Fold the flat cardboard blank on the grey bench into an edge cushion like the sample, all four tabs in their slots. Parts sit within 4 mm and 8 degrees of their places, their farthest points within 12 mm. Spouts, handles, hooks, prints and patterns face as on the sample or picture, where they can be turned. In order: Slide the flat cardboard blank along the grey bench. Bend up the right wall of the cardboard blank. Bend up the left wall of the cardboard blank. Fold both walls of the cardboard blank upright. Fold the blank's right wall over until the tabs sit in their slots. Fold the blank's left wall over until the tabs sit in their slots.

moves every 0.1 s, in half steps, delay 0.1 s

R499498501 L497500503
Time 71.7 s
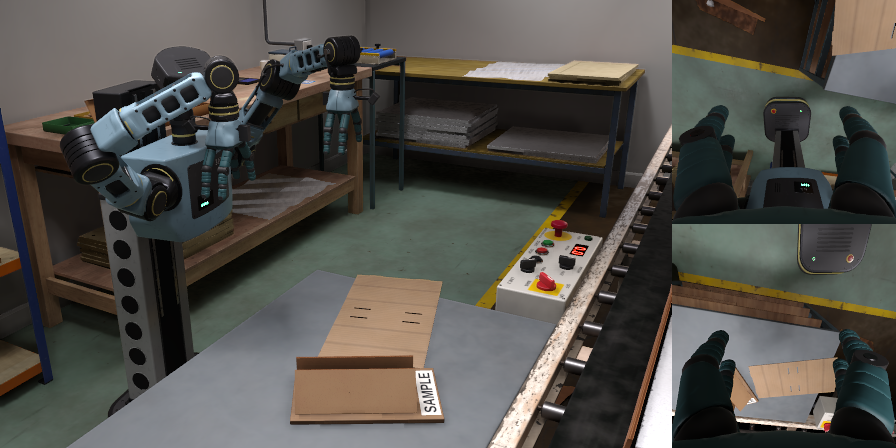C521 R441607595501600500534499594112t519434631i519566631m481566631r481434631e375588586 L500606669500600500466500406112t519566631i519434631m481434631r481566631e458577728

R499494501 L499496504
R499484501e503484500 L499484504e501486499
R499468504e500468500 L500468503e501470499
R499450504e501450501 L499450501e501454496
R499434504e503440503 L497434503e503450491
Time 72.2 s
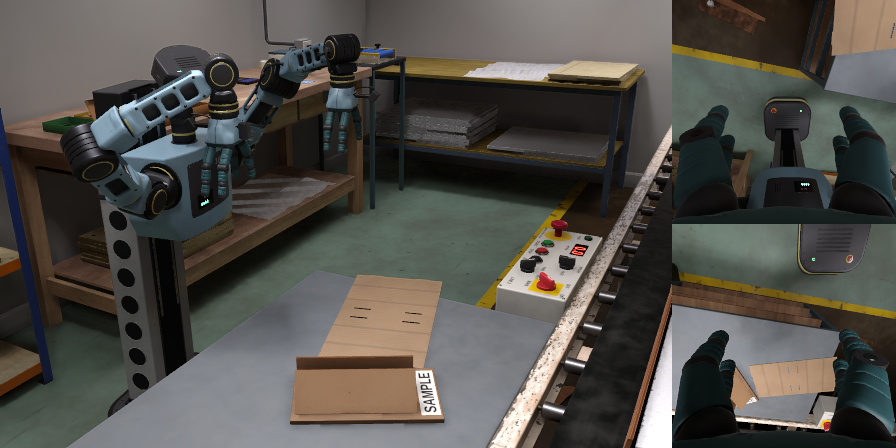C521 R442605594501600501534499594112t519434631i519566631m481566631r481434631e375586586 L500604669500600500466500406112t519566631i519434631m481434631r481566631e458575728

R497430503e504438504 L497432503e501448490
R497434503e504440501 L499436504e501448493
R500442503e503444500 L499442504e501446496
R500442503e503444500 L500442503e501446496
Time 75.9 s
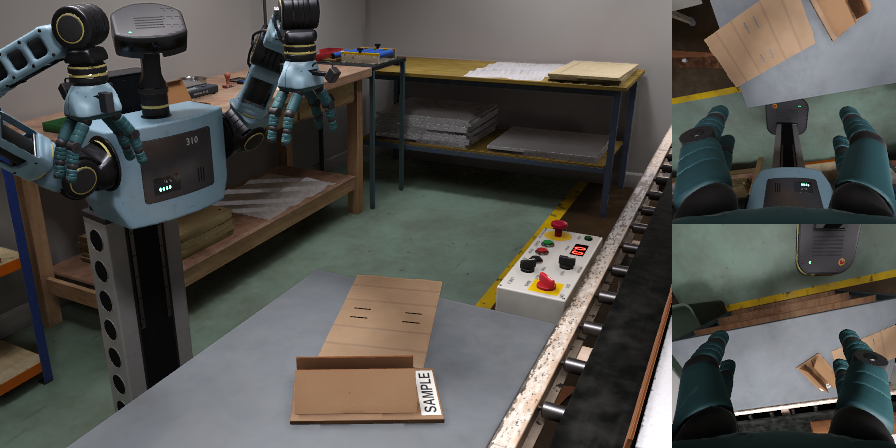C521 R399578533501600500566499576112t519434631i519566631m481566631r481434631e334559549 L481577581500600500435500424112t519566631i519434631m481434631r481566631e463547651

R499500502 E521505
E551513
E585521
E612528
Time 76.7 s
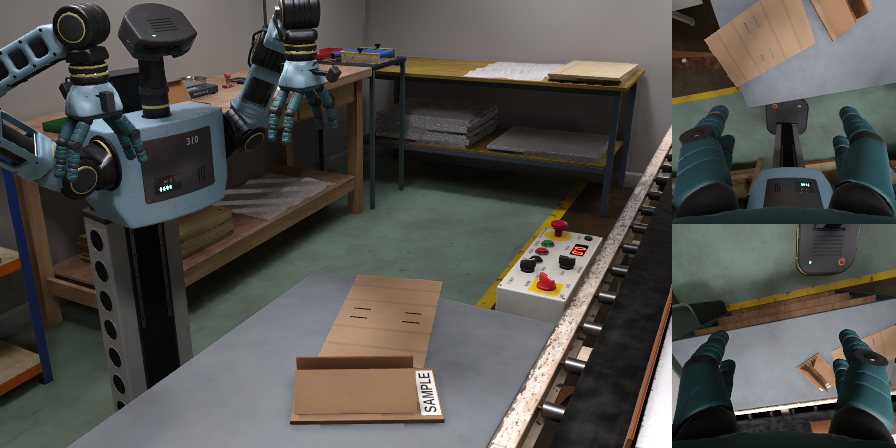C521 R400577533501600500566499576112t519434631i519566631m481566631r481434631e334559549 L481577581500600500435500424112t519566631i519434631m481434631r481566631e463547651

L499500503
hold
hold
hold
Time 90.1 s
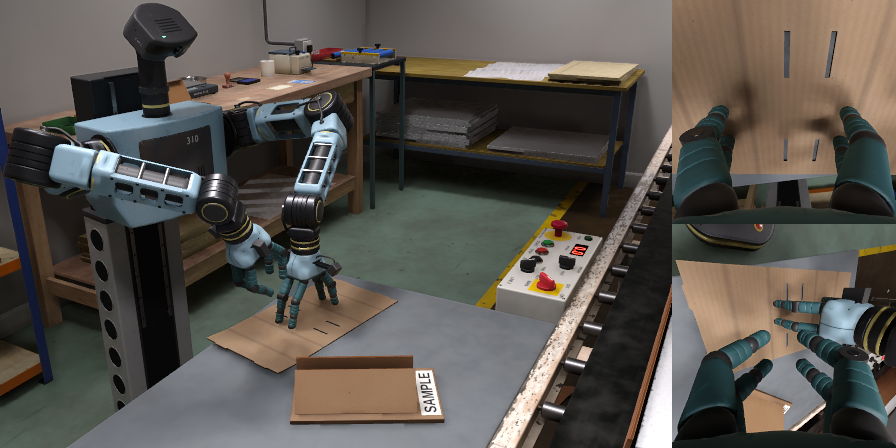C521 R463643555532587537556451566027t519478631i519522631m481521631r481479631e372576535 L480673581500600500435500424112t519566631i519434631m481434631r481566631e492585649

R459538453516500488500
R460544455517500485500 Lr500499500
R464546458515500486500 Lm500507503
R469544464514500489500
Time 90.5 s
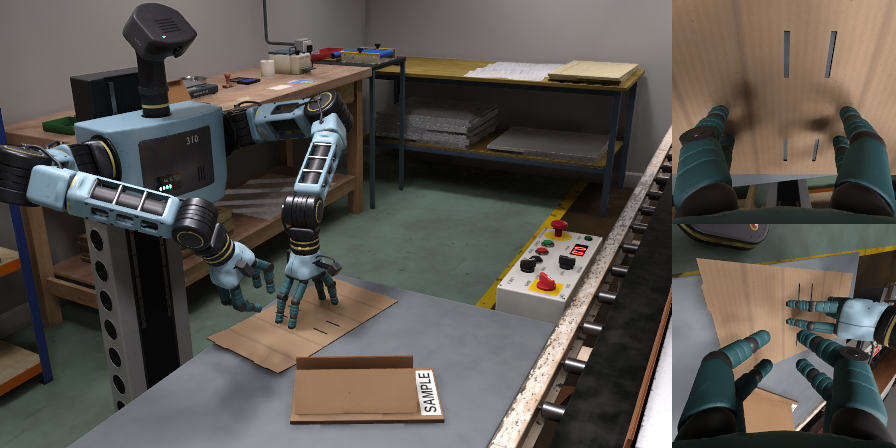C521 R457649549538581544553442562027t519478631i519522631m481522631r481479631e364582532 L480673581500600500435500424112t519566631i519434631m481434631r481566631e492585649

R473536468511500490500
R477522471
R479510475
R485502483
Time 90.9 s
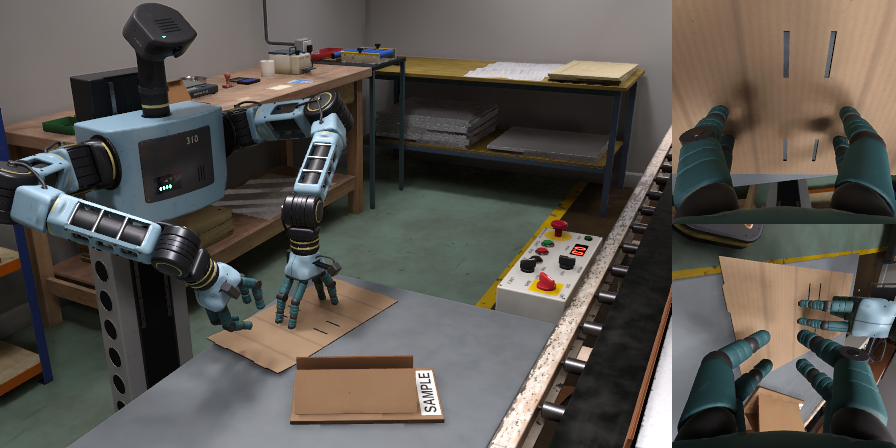C521 R453654543542577549549436559027t519478631i519521631m481522631r481479631e359589530 L480673581500600500435500424112t519566631i519434631m481434631r481566631e492585649

hold
Lt501500500
Lm500508503
hold
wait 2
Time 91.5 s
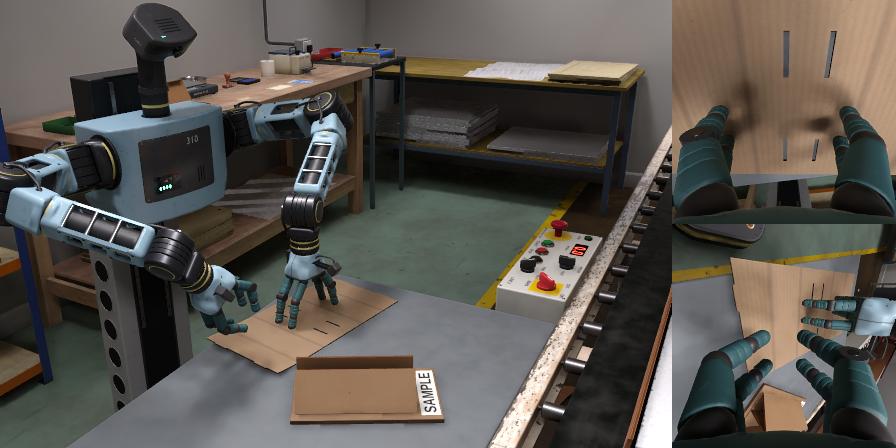C521 R451654542542577549549436559027t519478631i519521631m481522631r481479631e357589530 L480673581500600500435500424112t519566631i519434631m481434631r481566631e492585649

Lr500500501
R504502498 Lt500501500
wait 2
Lm500508502
hold
Li500504502
Lr500499500
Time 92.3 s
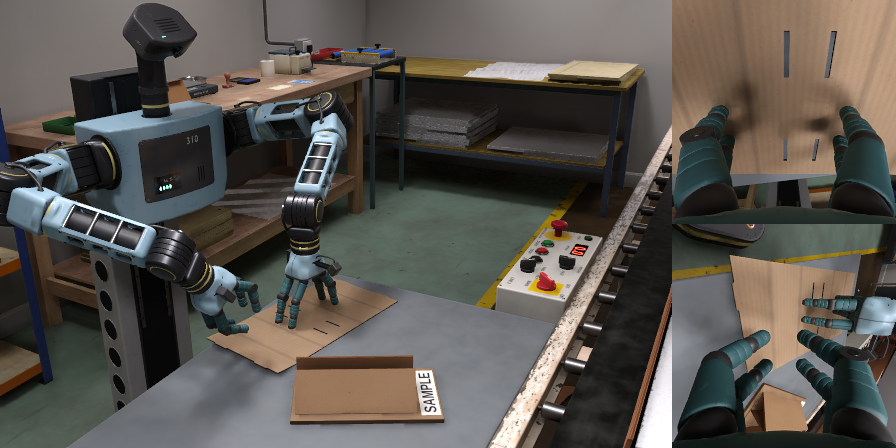C521 R452654542542577549549436559027t519478631i519521631m481522631r481479631e357589530 L480673581500600500435500424112t519566631i519434631m481434631r481566631e492585649

R494514492506500495500
R487534482516500488500 L498516501
R481552474523500482500 L499518503t500500499r500499500
R480560472525500479500 Li500504501
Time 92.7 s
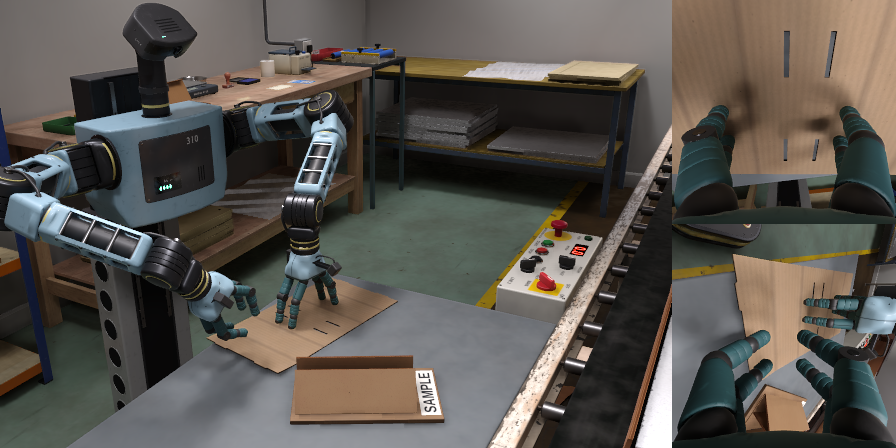C521 R451657540544573552547432556027t519478631i519522631m481522631r481479631e356591530 L480673581500600499435500424112t519566631i519434631m481434631r481566631e492585649

R484556477522500481500
R490548485517500485500
R497540495513500489500 Lt499500500
R504532505509500491500 Lm500507503
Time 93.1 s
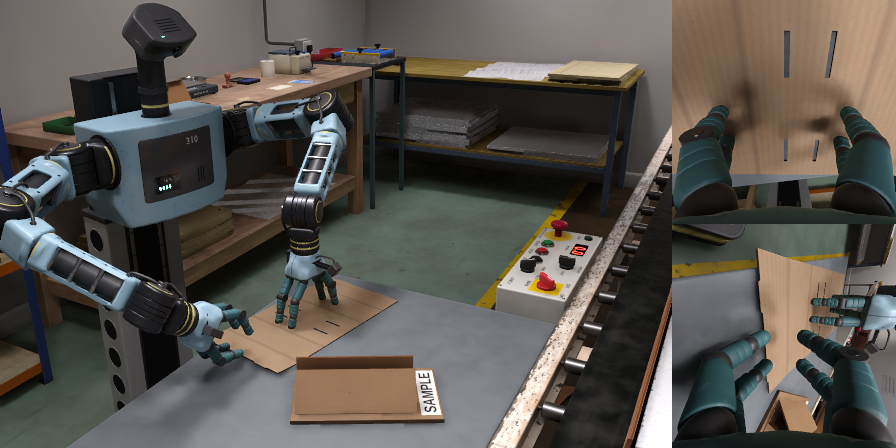C521 R448665537551562560539421547027t519478631i519522631m481522631r481479631e355600529 L480673581501600500435500424112t519566630i519434631m481434631r481567631e492585649

R509526509506500495500 Lt500499501
R511516513505500496500 Lr500498501
R511510513
R511504513
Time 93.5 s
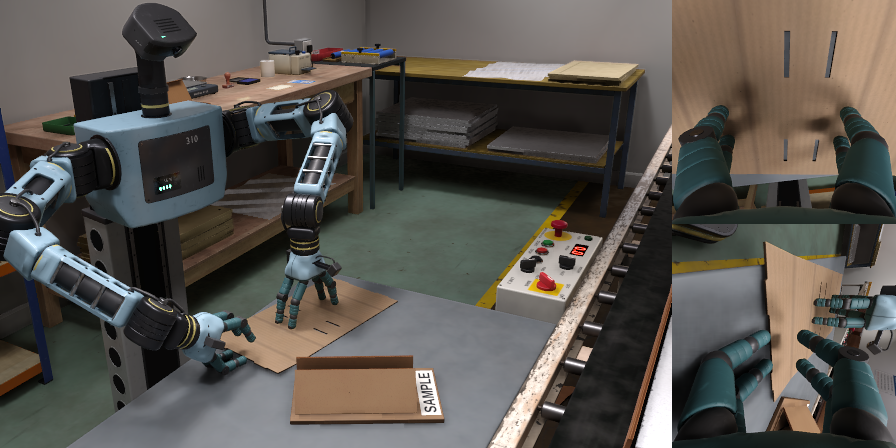C521 R449669538553557563537418544027t519478631i519522631m481522631r481479631e357604529 L480673581500600500435500424112t518566631i519434631m481434631r481567631e492585649

R511502513 L498518501
R511500513 L497518499t500499501r500498501
R508496512r500499500
R508490512 Lm500508503r500498501
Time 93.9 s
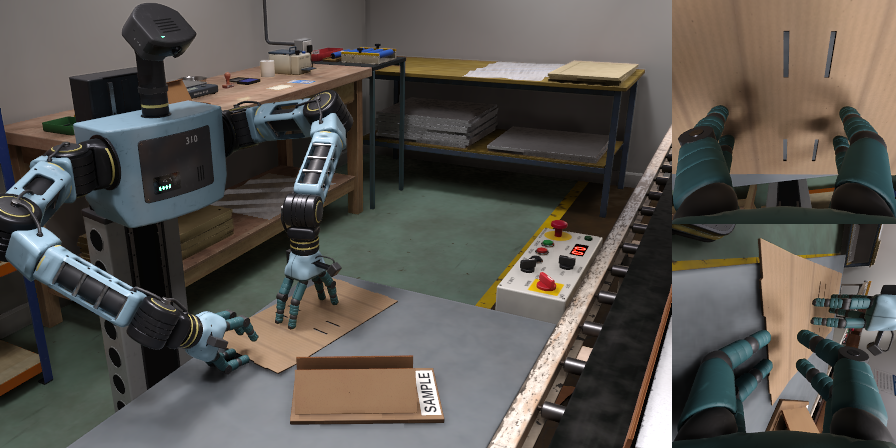C521 R450669539553557562537418544027t519479631i519522631m481522631r481478631e357604529 L480673581500600500435500424112t519566631i519434631m481434631r481566631e492585649

R507484510
R507476510 Li500505502
R508468512
R510462511t500502500r500503500
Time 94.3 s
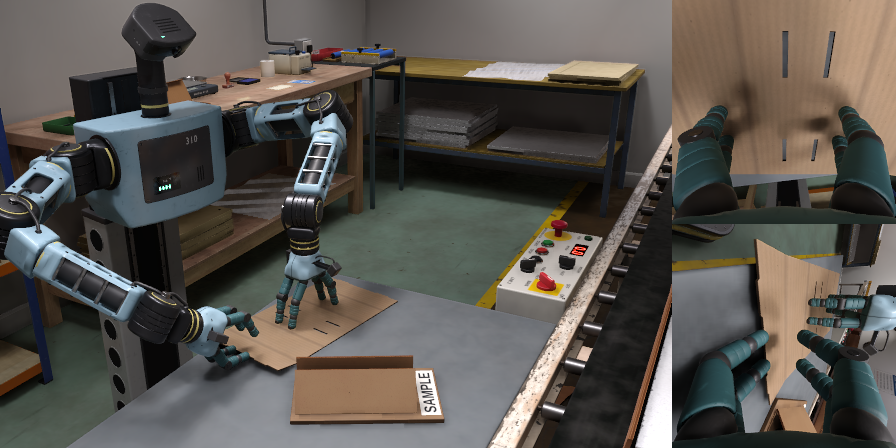C521 R451666540553558562537418544029t519477631i519522631m481522631r481476631e357603529 L480673581500600499435499424112t518565632i519433631m481433631r481565631e492585650

R512458516499500503500t500503500 Lt500501500m500509504r500500501
R516452519494500505500r500504500e503466501 Lm500510504
R521448525487500511500 Lt500501499i500506502
R527444532481498516500t500503500r500504500 Lm500510503
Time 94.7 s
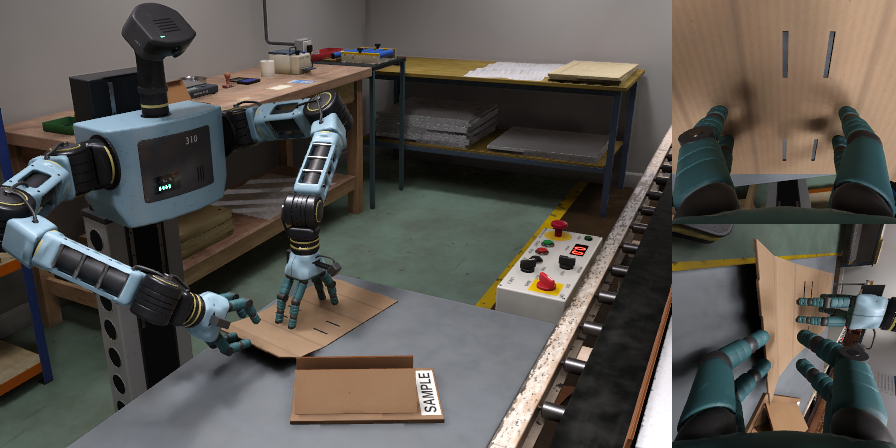C521 R452660541552560561539420546028t519477631i519522631m481522631r481477631e356600529 L480673581500600499435500424112t518566632i519433631m481433631r481565632e492585650

R532442538477498520500t500503499 Li500506503
R534444541476498523500r500504499 Lr500500499
R537448544474500524500
R539454548474500524500
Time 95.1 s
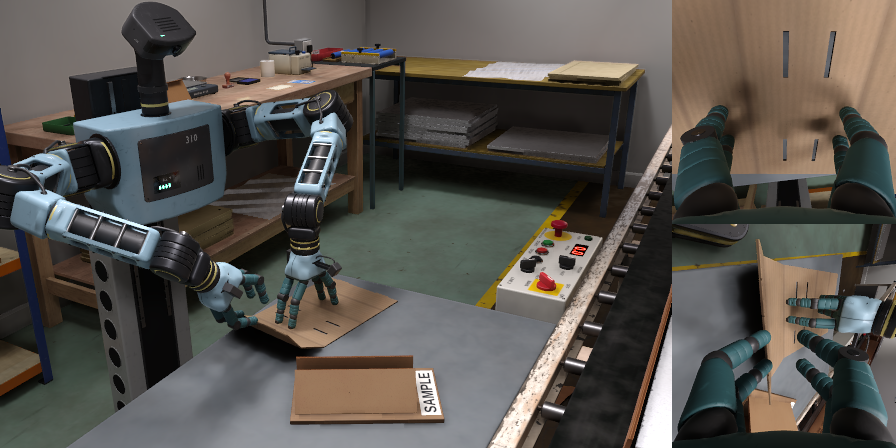C521 R456651546545572553546431555026t519479631i519522631m481522631r481479631e359590530 L480673581500600500435500424112t518566631i519433631m481434631r481566631e492585649

R539460548473500522500 L496518502500500500500m500510503
R538466546475500521500r500502500
R534474541479500517500 Li500506502
R527482533484500512500t500500501r500501501
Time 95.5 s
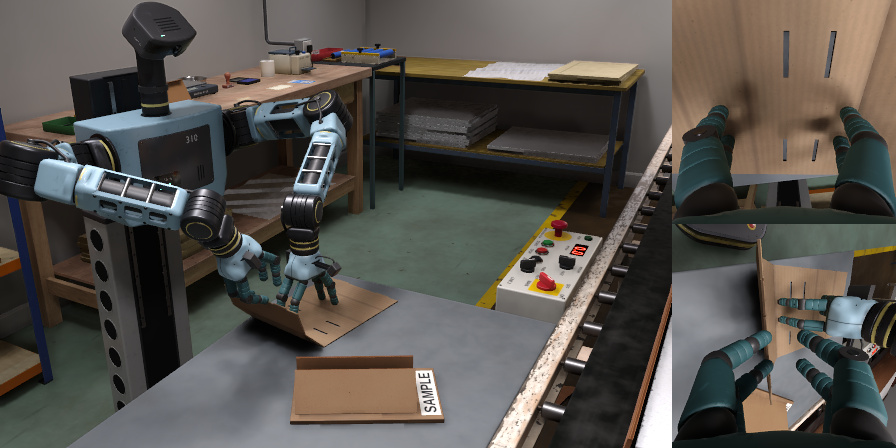C521 R461644552535584542554445564025t519480630i519522631m481522631r481480630e367580532 L480673581501600500435500424112t518566631i519434631m481434631r481566631e492585649

R511494514
R492508493498500501500t500499501r500500501 Lr500499501
R475524472506500495500 Lt500500501i500506501
R465536459514500489500t500498500 Lm500509503
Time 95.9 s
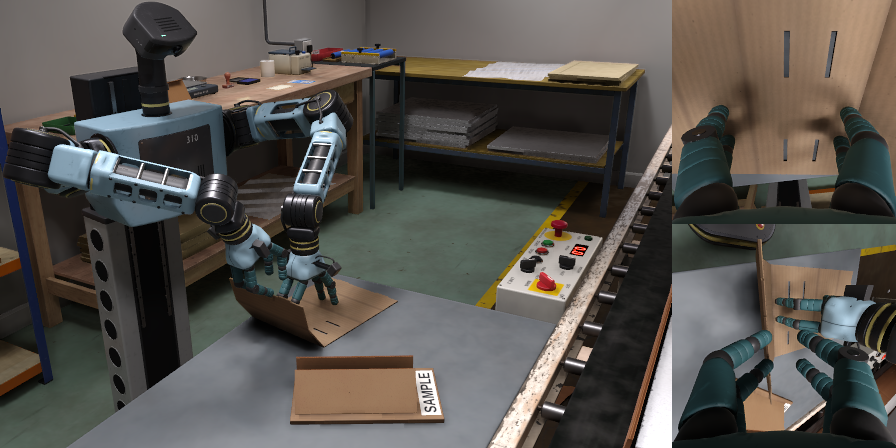C521 R463643554532587537556451567025t519480631i519522631m481522631r481480631e372576534 L480673581501600500435500424112t518567631i519434631m481434631r481567631e492585649

R460544455518500487500
R461550457520500486500t500498500r500499500 Lr500498501
R466550461518500487500 Lt500499500
R471546467514500489500 Li500505502
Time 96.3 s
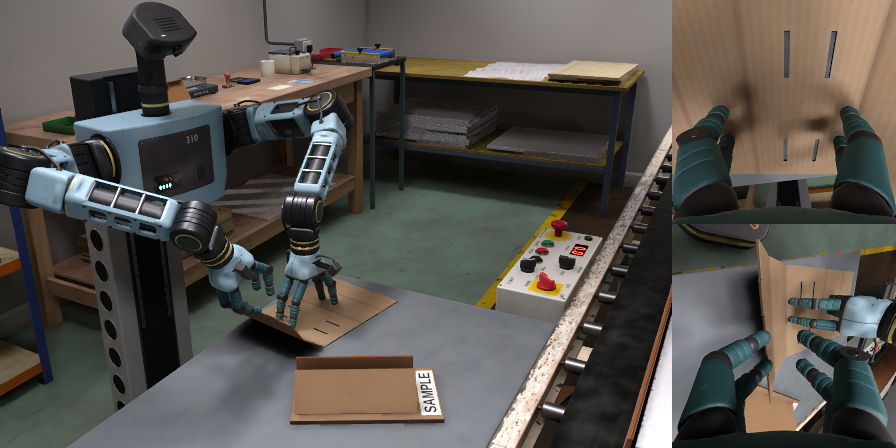C521 R457649547538581544552441562027t519478631i519522631m481522631r481479631e364583531 L480673581500600500435500424112t518567631i519434631m481434631r481566631e492585649

R475534472509498491500
R476518474506500495500 Lt500499500
R481506478 Li500505503
Lr500498501
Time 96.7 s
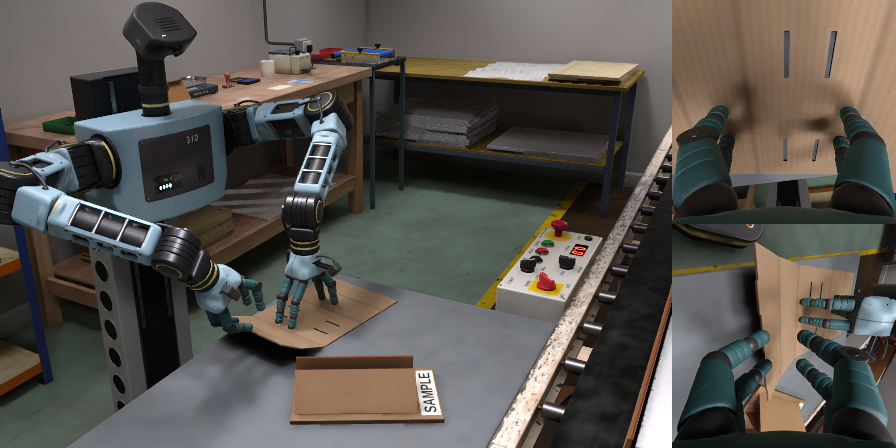C521 R453654542542577549549436559028t519478631i519522631m481522631r481478631e359589530 L480673581500600500435500424112t518567631i519434631m481434631r481566631e492585649

R494500492t500501500
hold
Lt500499501
Li500506502
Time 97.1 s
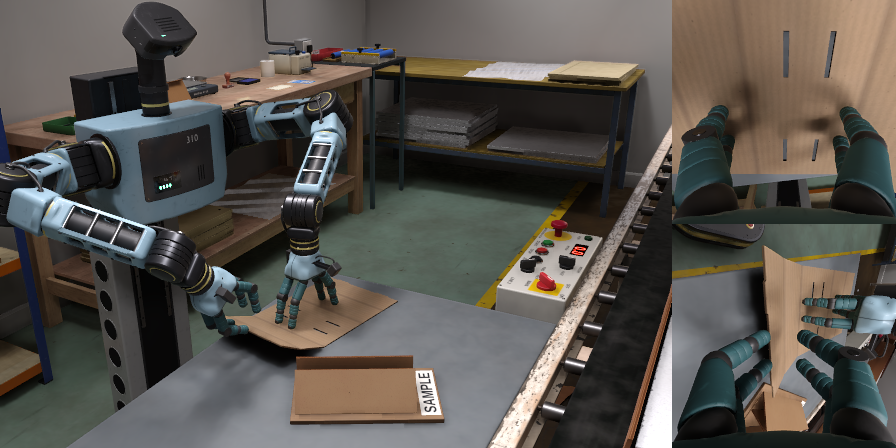C521 R452654541542576549549435558027t519479631i519522631m481522631r481478631e357589530 L480673581500600500435500424112t519566631i519434631m481434631r481566631e492585649

R501498502 L500516500t500492500i500510500m500512501r500492500
R503492501 L505508496t500488500i500513500m500513500r500488500
R503486501498500501500 L510498493t500488500r500488500
R504484503497500504500 L518488491498500501500t500485501i500515501m500515501r500485501
R504484507495498504500 L522480494497500504500t500486501i500514501m500515501r500486501
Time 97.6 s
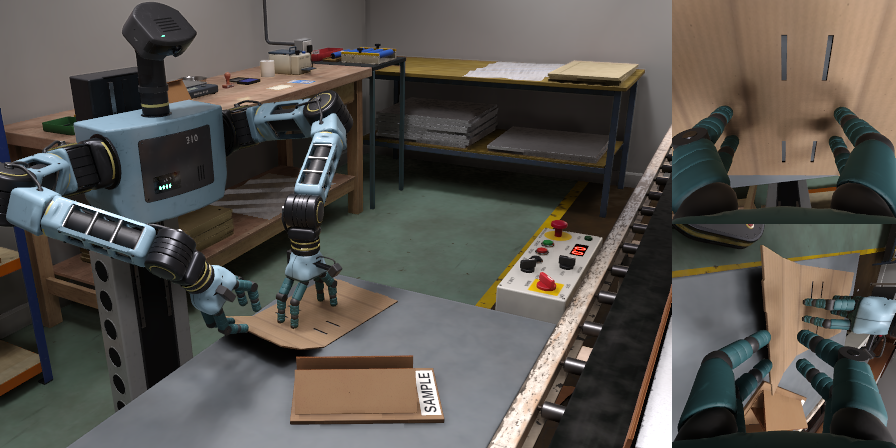C521 R452653541542577549550436558027t519479631i519522631m481522631r481478631e357589530 L480673580500600500435500424101t518558630i519441630m481442630r481559630e492585649

R505488511494498505500 L521474498495498504500t500487500i500513500m500514500r500486500
R506490513492500506500 L518468505494500505500t500488500i500513500m500513500r500488500
R508494516490500507500 L516468510492500506500t500488500i500512500m500513500r500488500
R514496520487500511500 L517468516488500508500t500488500i500512500m500513500r500487500
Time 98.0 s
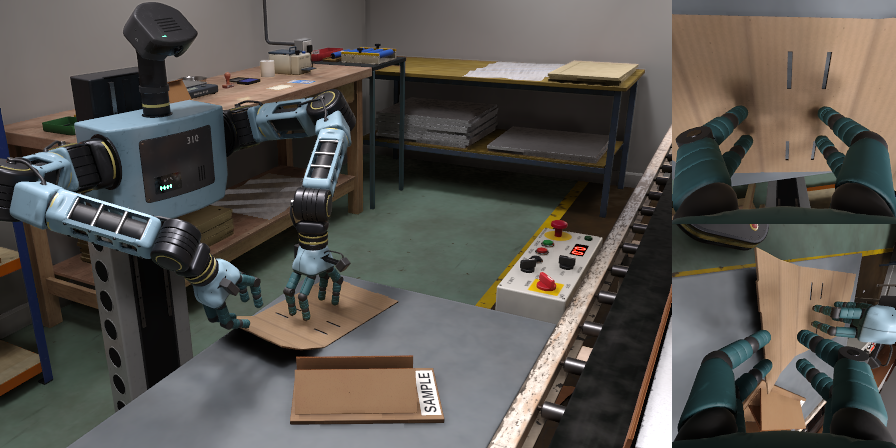C521 R453651542539579546551439561027t519479631i519522631m481522631r481478631e358587530 L484669580498600498435497424069t518541631i519456631m481458631r481543631e493584651

R525500532482500513500 L527468527483500515500t500488500i500512500m500512500r500488500
R536506547476500519500 L535466541475500521500t500488500i500512500m500512500r500488500
R546510558471500523500 L543466552468500527500t500490500i500512500m500512500r500488500
R551514564468500527500 L548470561464500531500t500495500i500510500m500505500r500494500
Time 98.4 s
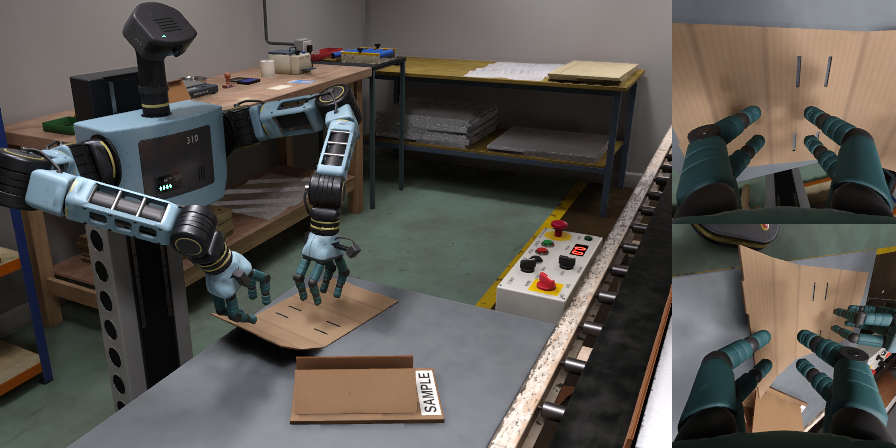C521 R457652546533586539555450566027t519479631i519522631m481522631r481478631e364583531 L488664583490599488436484425040t518526631i519470631m481472631r481530631e498583660

R551516564469500524500 L549480563464500531500t500497500i500505500m500505500r500495500
R549520560471500523500 L549488560466500530500m500502500
R549524559474500519500 L549494559466500530500t500487496i500517494m500519494r500481494
R546528558476500519500 L549496559468500529500t500499500i500501500m500501500r500499500
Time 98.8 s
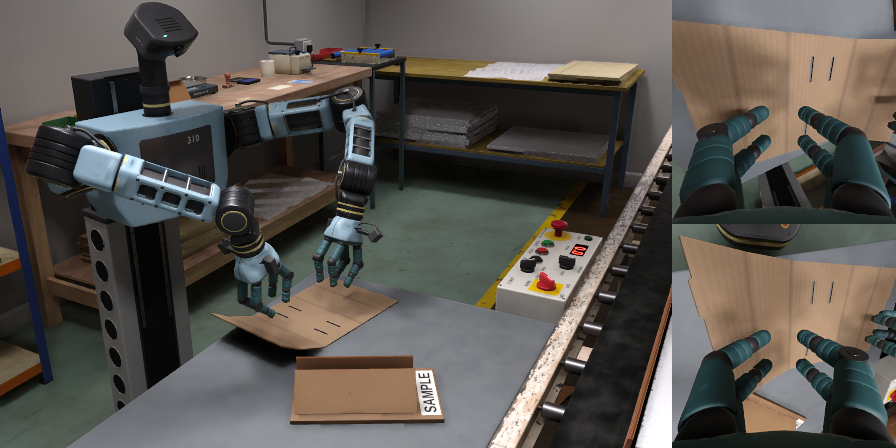C521 R465655556520595524561469573027t519479631i519522631m481522631r481478631e380576537 L495660592474591469441459431029t518522631i519477631m481478631r481523631e504588681

R543530557477500518500 L547498560467500527500i500499501r500501501
R542532555479500517500 L546500558468500527500
R538532550482500513500 L544500554470500526500i500497501r500503501
R534534543484500512500 L540504550470500526500
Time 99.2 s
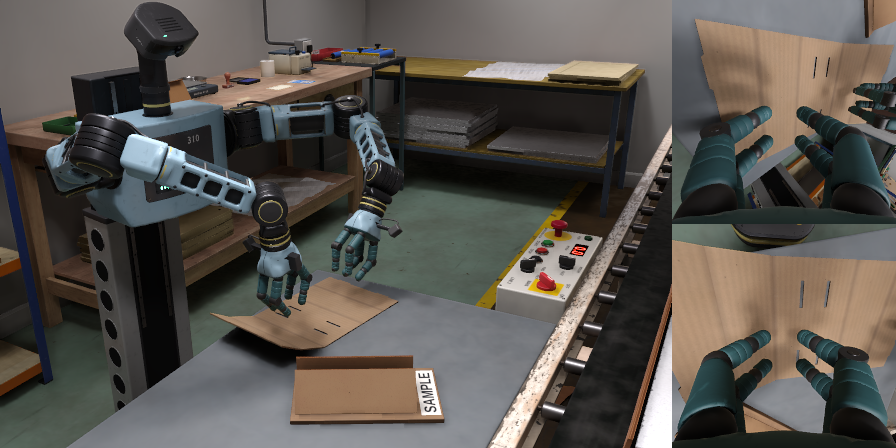C521 R472660564510599512563485576027t519479631i519522631m481522631r481478631e396574545 L502660601461579454448439440026t518521631i519479631m481479631r481521631e504596697

R529534537485500510500 L534512543471500523500
R524534531485500510500 L531520541473498522500
R519534526486500509500 L528530535477498520500
R516532523490500507500 L524534531479500517500
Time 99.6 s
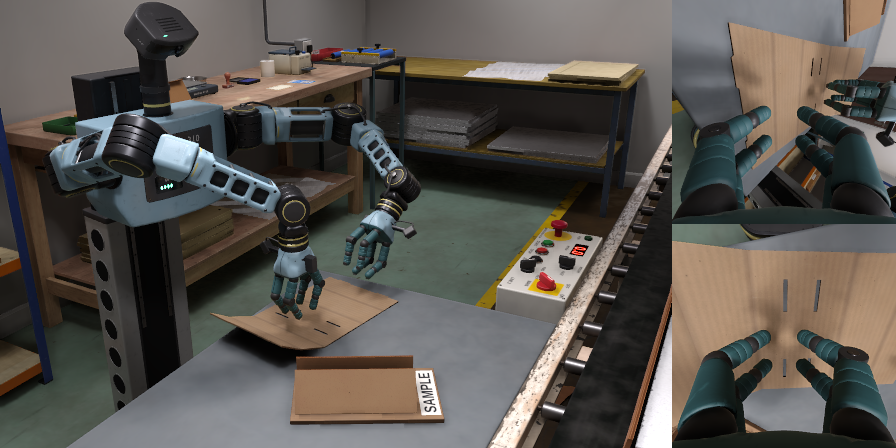C521 R477665570503600504564495577027t519479631i519522631m481522631r481478631e406576554 L508661608451565442457424450026t518521631i519479631m481478631r481521631e503602705

R510524515494500505500 L517526521486500511500
hold
hold
hold
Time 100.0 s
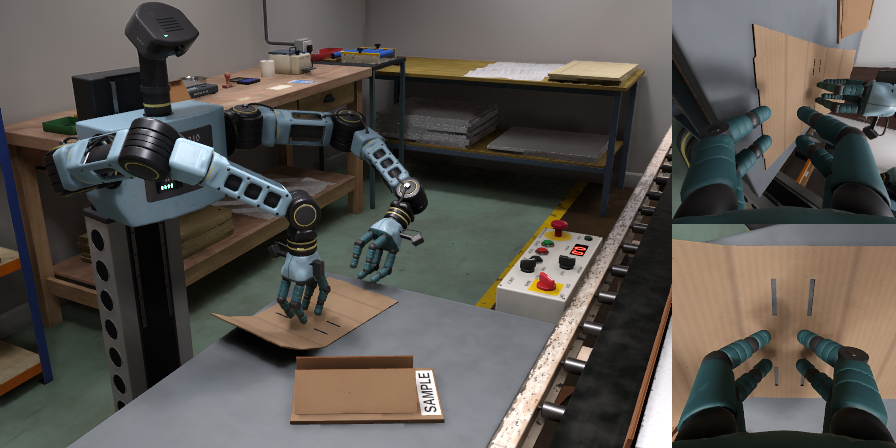C521 R479669573500600500564500577027t519479631i519522631m481522631r481478631e412579558 L511665611447557437463418456026t518521631i519479631m481478631r481521631e502607707

hold
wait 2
R496498500 L495500498
L494500496
hold
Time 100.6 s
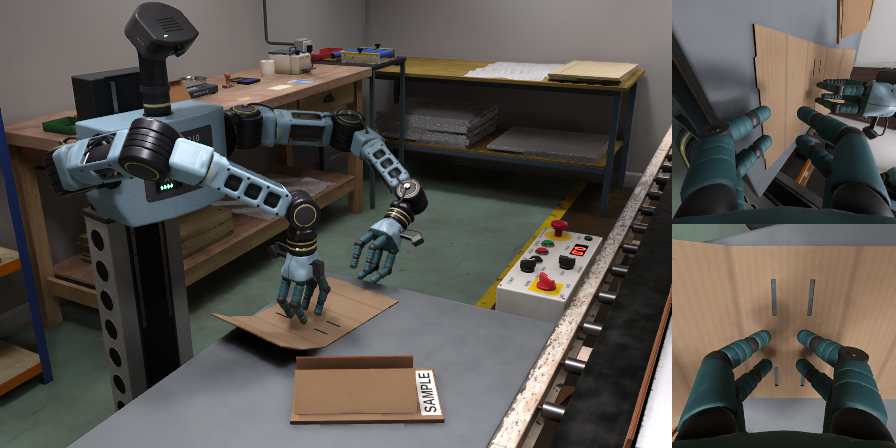C521 R479669573500600500564500577027t519479631i519522631m481522631r481478631e412579558 L511665611447557437463418456026t518521631i519479631m481478631r481521631e502607707

hold
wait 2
L497500499
R498498501 L496504497
L496510497
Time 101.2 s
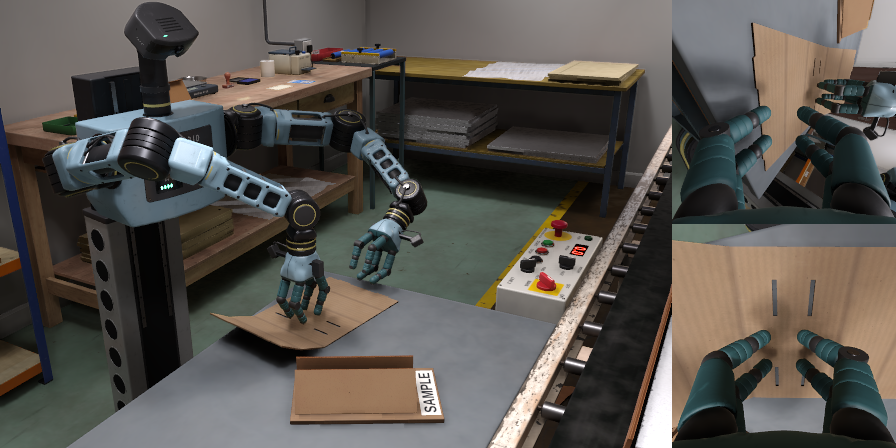C521 R478669572500600500564500577027t519479631i519522631m481522631r481478631e412579558 L511666611447557437463418456026t518521631i519479631m481478631r481521631e502607707

L496512497
L497514499
L497512499
R497502499 L497512499
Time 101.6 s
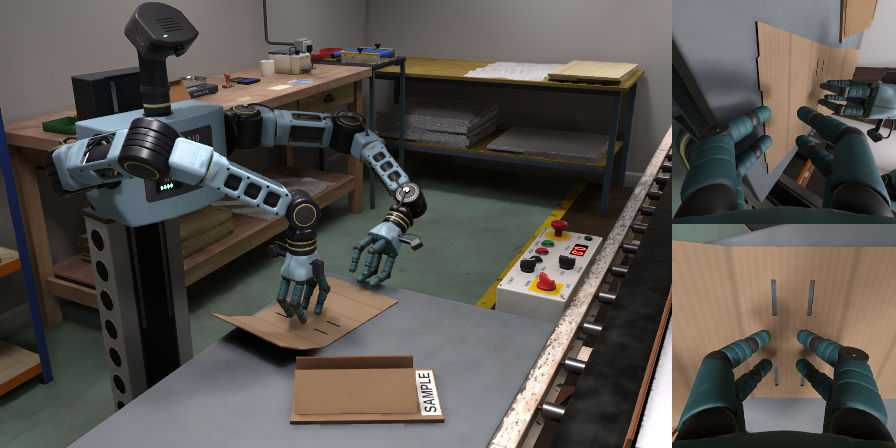C521 R479669573500600500564500577027t519479631i519522631m481522631r481478631e412579558 L511668610447557437463418456026t518521631i519479631m481478631r481521631e502608706

R497506499 L497512499500500500500
R497510499 L497512499
R498510501 L496514500
R497498499 L497498499
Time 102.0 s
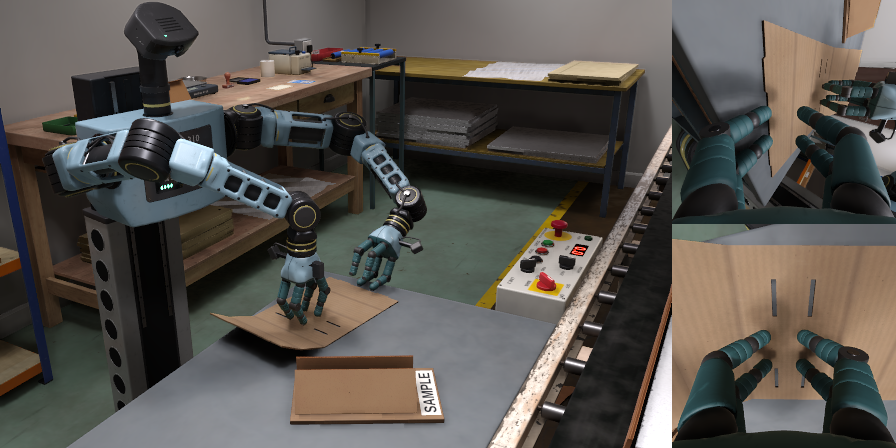C521 R479670573500600500564500577027t519479631i519522631m481522631r481478631e412579558 L511670610447557437463418456025t518521631i519480631m481480630r481521631e502609705

hold
R497494499 Li500496501m500496501
Lm500497501
L496498502i500497501m500497501
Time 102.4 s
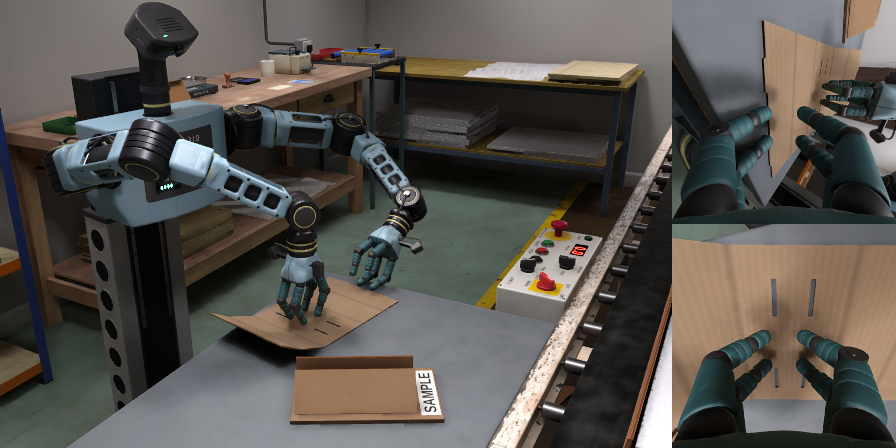C521 R479670572500600500564500577027t519479631i519522631m481522631r481478631e412579558 L511670610447557438463418456026t518521631i519479631m481479631r481521631e502609705

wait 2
R497506499 L496500500
R498514501500502500500
R498520501 L493500499
R498522501 L492500497i500497500
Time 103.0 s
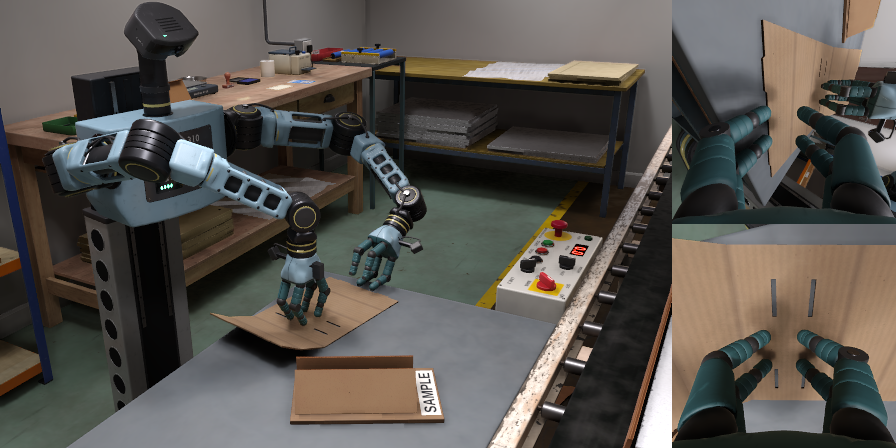C521 R479671573500600500564500577027t519479631i519522631m481522631r481478631e412580558 L511669610447557437463418456026t518521631i519479631m481479631r481521631e502609705

R497518499 L491500495
R496518500 L492502493
R497520499 L493502490i500498501m500498501
R498520501t500499500 L492502488
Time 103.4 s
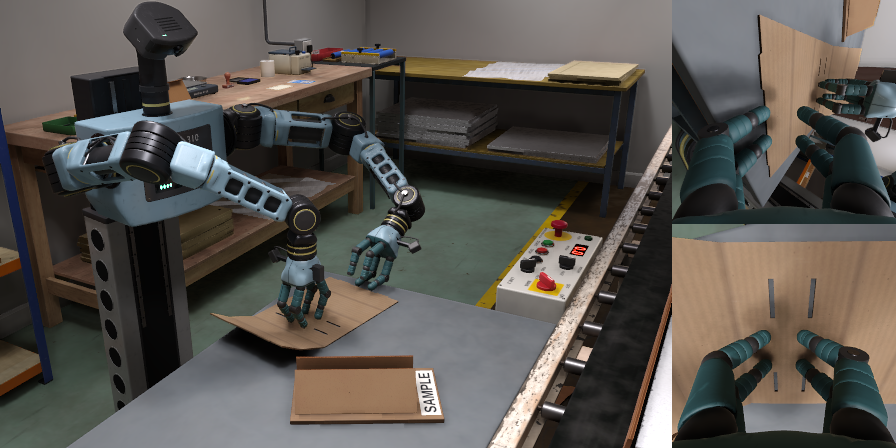C521 R479672573500600500565500576026t519479631i519521631m481521631r481478631e413581559 L509669610447557437463418456027t518521631i519478631m481478631r481521631e502609705

L492500488
L492500488
R498520501 L492494488
Ri500502501m500502501r500502500 L490488489
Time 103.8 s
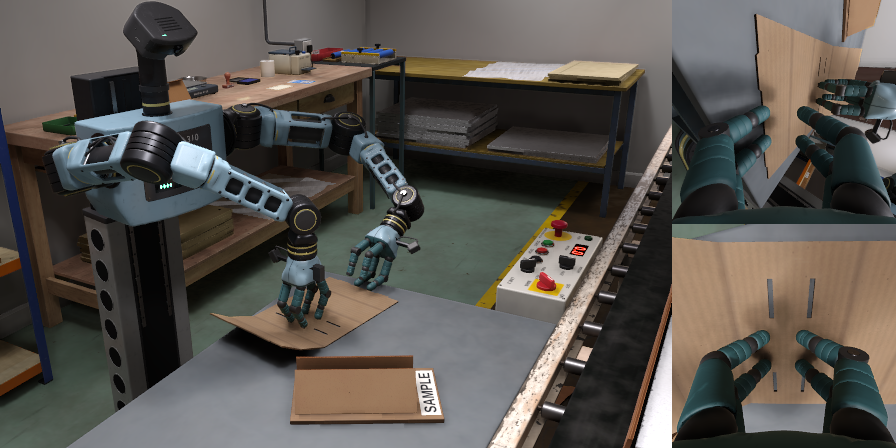C521 R479672573500600499565500576026t519478631i519520630m481520630r481477631e413581559 L509669609447558438463418456028t518521631i519477631m481477631r481521631e502609704

L490480489
Rm500503501r500503500 L490472489i500502500m500502500
Rt500501501i500503502m500503502 L492464488i500505499m500505499
Ri500504502m500504502 L489458487i500507499m500507499
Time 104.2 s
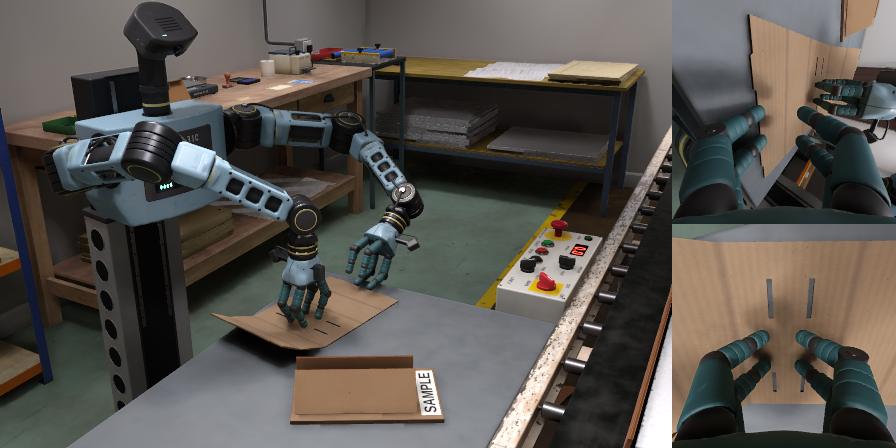C521 R479672573500600499565500576026t519477631i519520630m481520630r481477631e413581559 L509667609448558438462419456033t518521631i519472632m481472632r481521631e502608705

Rt500502501r500504500 L487454482502502499500i500508498m500508498
L482448477506502495500i500509498m500509498
Rt500502500i500505502m500505502 L476444469513500489500i500510498m500510498
Rr500501500 L469442464519500484500i500510498m500510498
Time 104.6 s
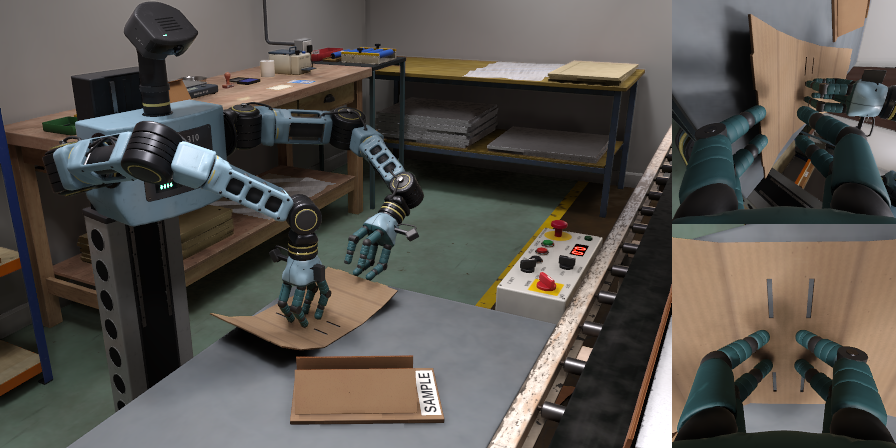C521 R479672573500600500565501576026t519478631i519520631m481520631r481480631e413581559 L508660608448560439461420454031t518521631i519474632m481474632r481521631e502605706

Ri500506502m500506502r500499500 L464444458522500481500m500509499
Rr500498500 L460446455525502479500i500508499m500508499
L458452451525502479500e509446449
Rt500502500i500506502m500506502r500498500 L461454452526500476500i500500501m500501501e506444448
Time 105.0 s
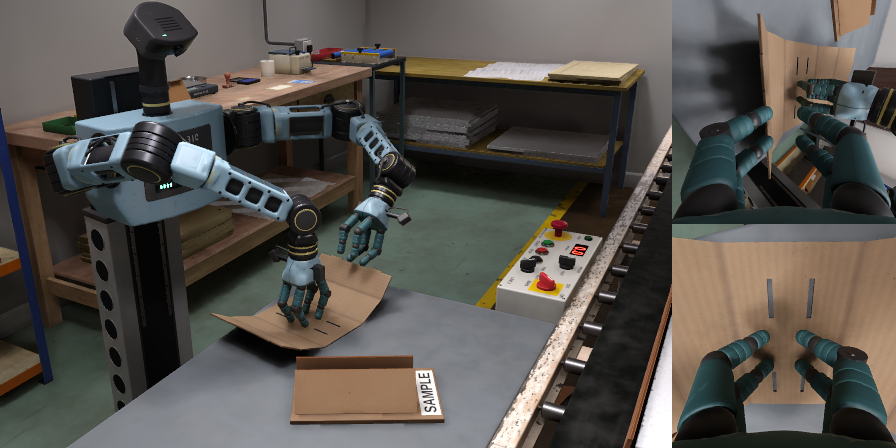C521 R479672573500600500565500576026t519478631i519520631m481520631r481480631e413581559 L504651603454572447454430446023t518521631i519482630m481482630r481521631e504599703

Rt500502500i500506502m500506502 L466458457524500477500i500495501m500496501e503444443
Rr500498501 L467464460523498480500m500495501
Rr500498501 L472474465519500484500
L478482473514500489500m500497500
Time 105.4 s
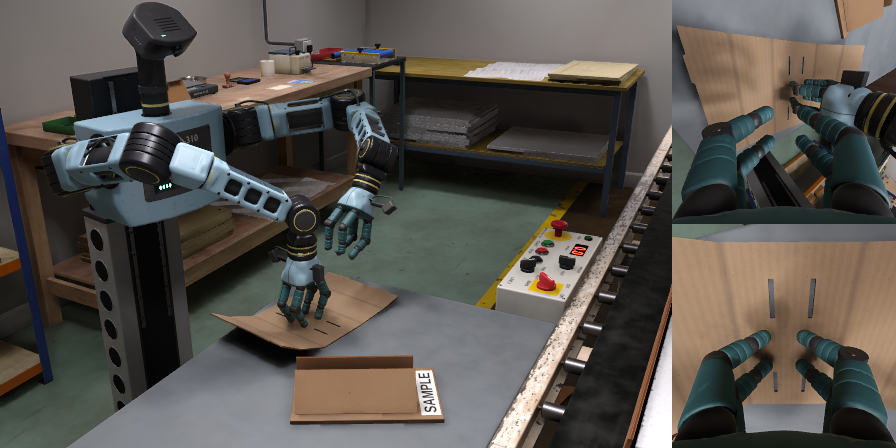C521 R479672573500600500565499576026t519479631i519521631m481521631r481479631e413581559 L498645596464583458446445437024t518521631i519481631m481481631r481521631e504590694

Rt500501500m500506502 L494496492i500499500
L511508513500500500500
Ri500506502 L529522532492500506500
R499520503r500497501 L540534545486500511500
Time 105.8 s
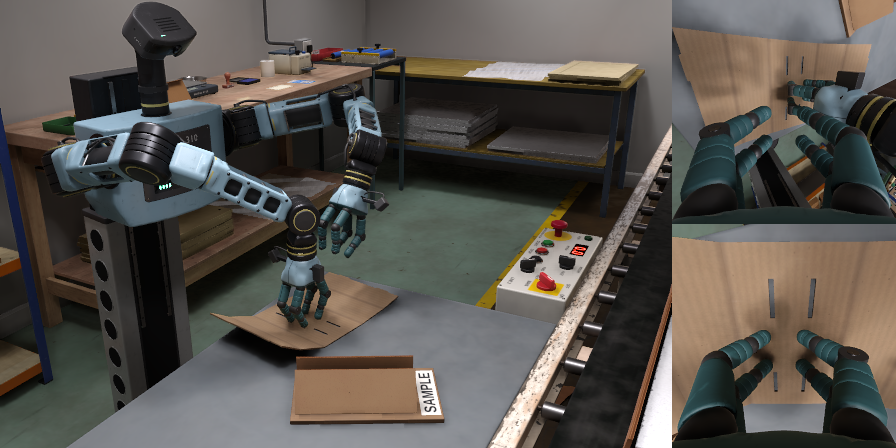C521 R479672573501600500565499576026t519479631i519521631m481521631r481479631e413581559 L496643594468587463443451434026t518521631i519479631m481479631r481521631e504587689

L542542546483500515500
L540548545483500515500
Ri500507502m500507502 L534546539485500514500
L529542532487500511500
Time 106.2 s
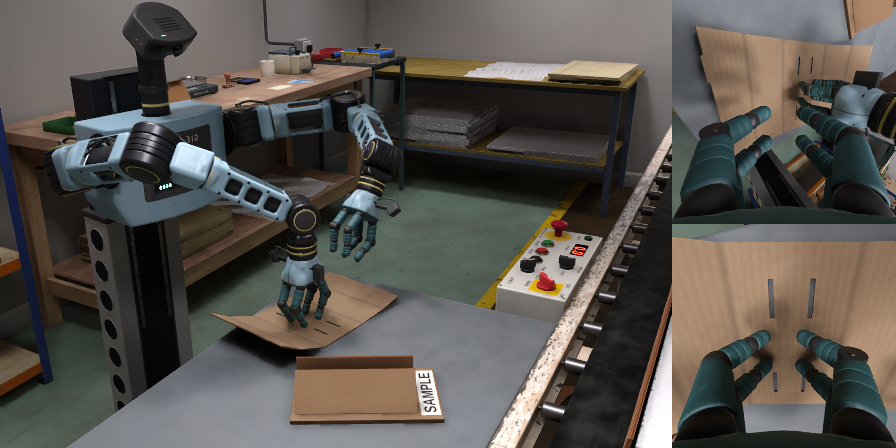C521 R479672573500600500565500576026t519479631i519521631m481521631r481479631e413581559 L502649601462581456447442438026t518521631i519479631m481478631r481521631e504593698

L525528528
L522514527495500504500
Rt500501500 L519504522
Ri500508502m500508502
